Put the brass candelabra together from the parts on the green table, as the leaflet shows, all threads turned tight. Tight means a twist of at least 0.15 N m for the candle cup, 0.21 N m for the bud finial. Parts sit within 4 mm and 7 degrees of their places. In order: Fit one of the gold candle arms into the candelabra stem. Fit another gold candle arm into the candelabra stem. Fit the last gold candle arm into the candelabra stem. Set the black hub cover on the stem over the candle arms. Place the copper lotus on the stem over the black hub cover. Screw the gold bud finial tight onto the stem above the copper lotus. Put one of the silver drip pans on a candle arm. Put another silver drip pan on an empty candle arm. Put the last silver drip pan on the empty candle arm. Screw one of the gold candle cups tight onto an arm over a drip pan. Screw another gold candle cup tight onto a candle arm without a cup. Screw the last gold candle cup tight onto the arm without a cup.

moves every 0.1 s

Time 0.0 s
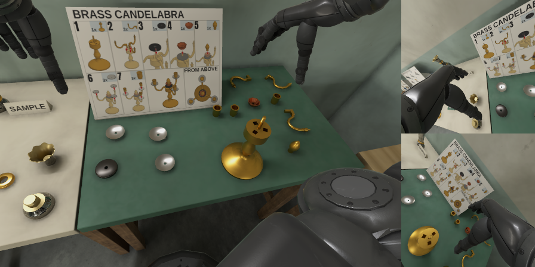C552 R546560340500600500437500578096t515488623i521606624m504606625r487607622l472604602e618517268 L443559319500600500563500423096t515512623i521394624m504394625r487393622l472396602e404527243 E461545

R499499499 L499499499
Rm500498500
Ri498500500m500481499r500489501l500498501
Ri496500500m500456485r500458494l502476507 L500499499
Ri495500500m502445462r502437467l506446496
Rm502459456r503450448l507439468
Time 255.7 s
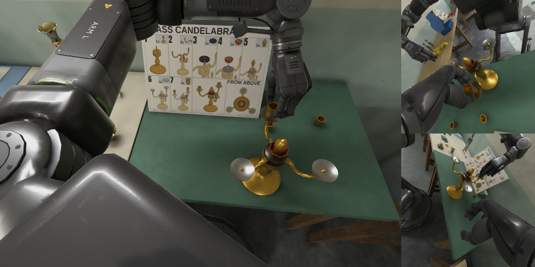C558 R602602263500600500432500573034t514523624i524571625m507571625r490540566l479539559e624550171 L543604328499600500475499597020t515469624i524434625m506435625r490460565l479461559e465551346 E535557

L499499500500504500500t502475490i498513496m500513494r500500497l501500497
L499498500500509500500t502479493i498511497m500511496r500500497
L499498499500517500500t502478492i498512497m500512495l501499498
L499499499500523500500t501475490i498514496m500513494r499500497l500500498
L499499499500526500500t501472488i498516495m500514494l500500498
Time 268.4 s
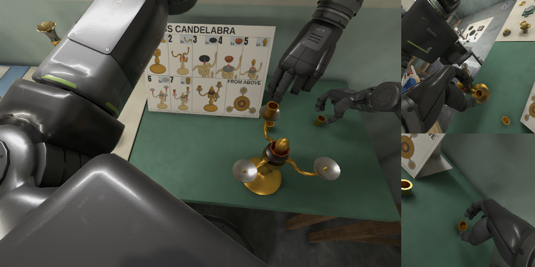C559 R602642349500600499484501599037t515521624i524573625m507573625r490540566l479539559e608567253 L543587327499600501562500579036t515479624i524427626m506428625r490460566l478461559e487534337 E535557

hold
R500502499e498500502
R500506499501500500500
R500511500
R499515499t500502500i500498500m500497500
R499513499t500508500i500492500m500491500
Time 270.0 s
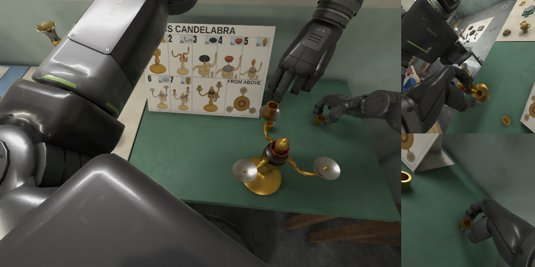C559 R602649350500600500484500599019t516530624i524564625m506563625r490540561l479540555e606571254 L543587327499600501562500579036t515479624i524427626m506428625r490460566l478461559e487534337 E535557

Rr500500497l500500498
hold
Rr500501498l500501498
hold
R499498499
R499495499i497485495r500501499l500501499
R499489499
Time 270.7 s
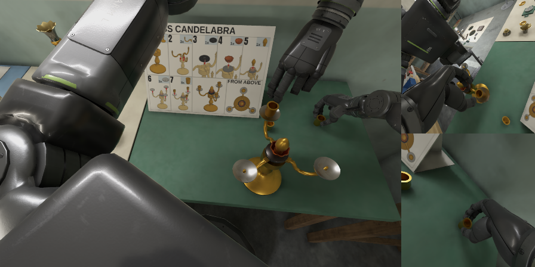C559 R602648349500600500484500599019t516530624i524564625m506563625r490541557l478541552e606571254 L543587327499600501562500579036t515479624i524427626m506428625r490460566l478461559e487534337 E535557

R500481499
R499475499r499501499
R499472499
R499475499e504483499
R500479500
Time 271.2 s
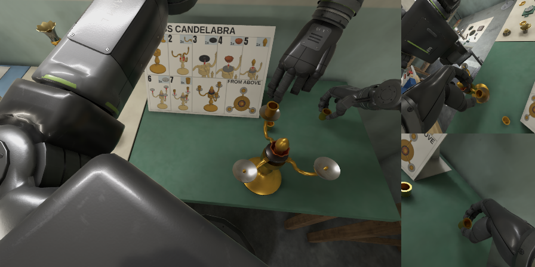C559 R602638349500600500484500599019t516530624i524564625m506563625r490542556l478542551e609564252 L543587327499600501562500579036t515479624i524427626m506428625r490460566l478461559e487534337 E535557

R499486499
R499493499
hold
hold
hold
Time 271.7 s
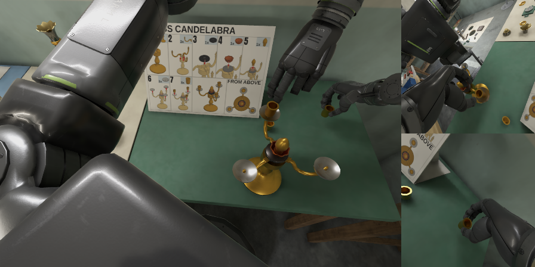C559 R602635349500600500484500599019t516530624i524564625m506563625r490542556l478542551e610562252 L543587327499600501562500579036t515479624i524427626m506428625r490460566l478461559e487534337 E535557

B497503500
B489512500
Rt501529488m499485494r500501499 B478524500
B469534500
B465539500
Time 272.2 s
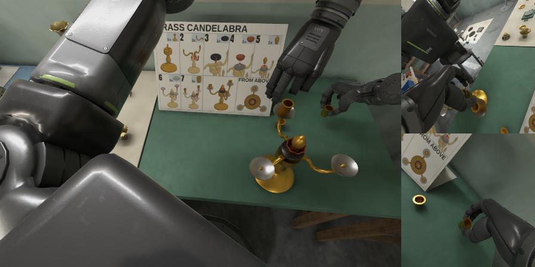C559 R600635349500600500484500599018t515530624i524564625m505563625r490543556l478542551e611561252 L541587326499600501562500579036t515479624i524427626m506428625r490460566l478461559e487534337 E535557

R496497499500500499500 B466539500
B472532500
B482520500
hold
R506501499 L507501498
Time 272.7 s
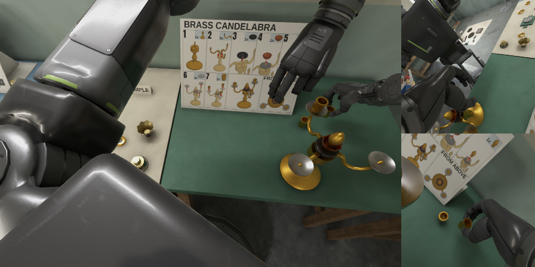C559 R603635349501600500484500599018t515530624i524564625m505563625r490543556l478542551e612562252 L544587327499600501562500579036t515479624i524427626m506428625r490460566l478461559e489534337 E535557

hold
hold
hold
Rt500529489m501484493
hold
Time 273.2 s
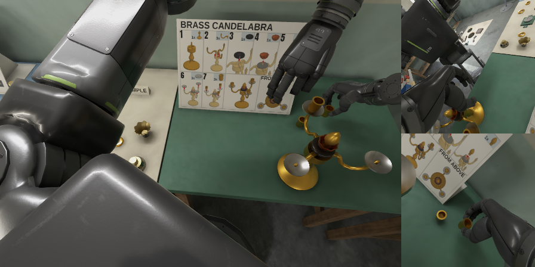C559 R602635349500600500484500599019t514530624i524564625m506563626r490543556l478542551e610561252 L543587326499600501562500579036t515479624i524427626m506428625r490460566l478461559e487534337 E535557

hold
hold
Rt503530488m499485493
hold
R499497498500499500500 L498499499500499500500
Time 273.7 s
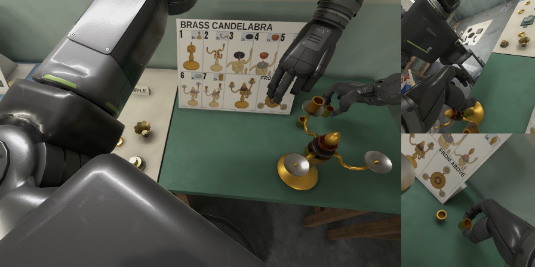C559 R602635349500600500484500599019t512529624i524563625m507563626r490543556l478542551e610561252 L543587327499600501562500579036t515479624i524427626m506428625r490460566l478461559e486534337 E535557

R499494494500496500500 L498498499500496500500
R498488488500491500500t505530488 L498498500500491500500
R497480478500483500500 L498498500500484500500
R496471470500476500500 L498498500500477499500
R495464462500469500500 L497497500500470499500e476496507
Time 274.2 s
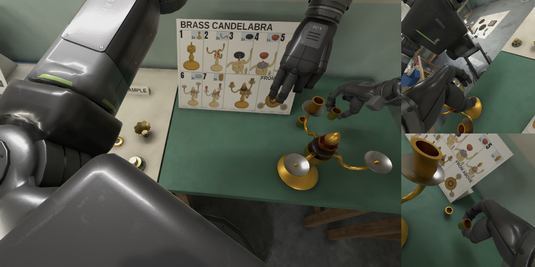C559 R601629342500600500464500593019t513529624i524563625m508563625r490543556l478542551e615560245 L542587327499600500545500589036t515479624i524427626m506428625r490460566l478461559e482535339 E535557

R494459457500465500500e517492473 L496496500500466500500
R494458455500463500500t505531488e514490476 L496496501500465500500
R494456454500462501500e511488479 L496496501500465499500
R493458455499462501500e507489486 L496497501500465499500
R493459455499462501500e505488489 L496496501500464499500
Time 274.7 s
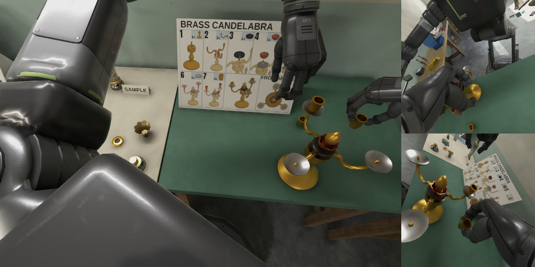C559 R599607319500600501414500552019t514529624i524563625m508563625r490543556l478542551e622556233 L541585328499600500483500599036t515479624i524427626m506428625r490460566l478461559e467532342 E535557

R493462454499463500500e504488490 L496496501500464499500
R494469452499464500500e505490488 L495497501500464500500
R494478452499465500500e505493487 L496496500500464500500
R495488455499469500500t505531487m498485493e505497487 L496497500500466499500
R495496463499475501500e504500488 L497496500500469499500
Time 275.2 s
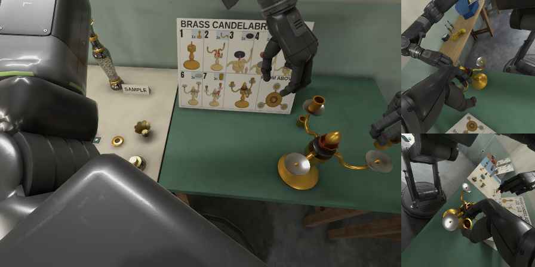C559 R596596298501600501400501498019t515529624i524563625m507563625r490543556l478542551e625551226 L539584328500600500431500572036t515479624i524427626m506428625r490460566l478461559e451527341 E535557

R496501472499482501500 L497496501500475499500
R497505483499489500500 L498497500500482500500
R499505492 L499499500500489500500
L499499500500494500500
hold
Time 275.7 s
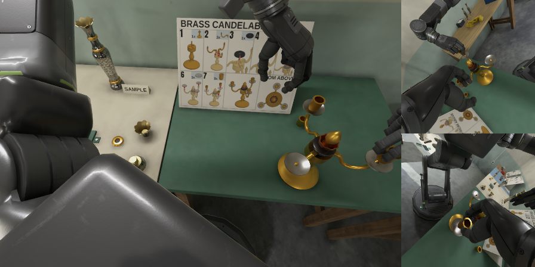C559 R596598292500600500401500485018t516530624i524564625m506563625r490543556l478542551e626552223 L539583329500600500416500554036t515479624i524427626m506428625r490460566l478461559e444523339 E535557

R499499499
hold
hold
Rt502529488i497484494
R500500500500500501500
R500501500500500502500
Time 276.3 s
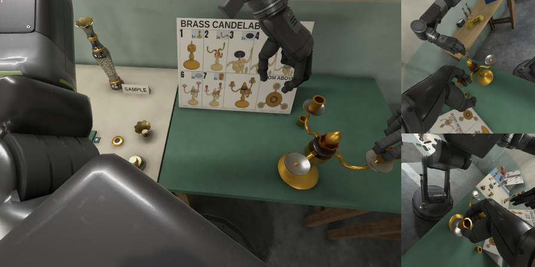C559 R596598292499600500401500485019t516530624i523564625m506563625r490543556l478542551e626552223 L539583329500600500416500554036t515479624i524427626m506428625r490460566l478461559e444523339 E535557

R500503500
R500504499500500501500
R500505499
R500505499
R500504500
